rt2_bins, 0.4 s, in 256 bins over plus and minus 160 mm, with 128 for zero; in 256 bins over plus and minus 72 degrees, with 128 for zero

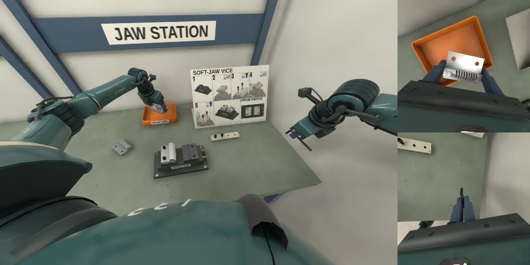R 530 -184 175, 37 3 -93, 71 -65 27, 5. L 595 443 91, 32 -3 -95, -8 -100 0, 80. Base. Head 20 46. Camera 105 28 521, 65 24 -72, 35 -94 0

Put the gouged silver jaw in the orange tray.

0 128 128 128 128 128 128 255 141 146 117 128 127 136 93 128 128 128 128 128
